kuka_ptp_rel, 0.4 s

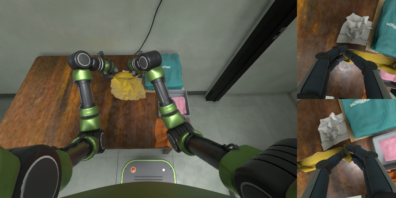R joints -26 23 103 22 -82 127, 613 63 251, 38 0 -93, -20 -98 -8, 0, tips 0 -6 147, 12 6 148, -12 6 148. L joints 8 17 112 44 -100 105, 612 212 250, 38 -1 -93, 18 -98 9, 0, tips 0 6 147, 12 -6 148, -12 -7 148. Torso joints 621. Base. Head 0 60. Camera 101 1 859, 50 0 -87, 0 -100 0

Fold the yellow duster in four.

R: PTP_REL {A1 -1.19, A2 -4.65, A3 3.13, A4 0.36, A5 0.77, A6 0.15}
L: PTP_REL {A1 0.50, A2 -5.06, A3 3.21, A4 0.06, A5 -0.16, A6 -1.58}
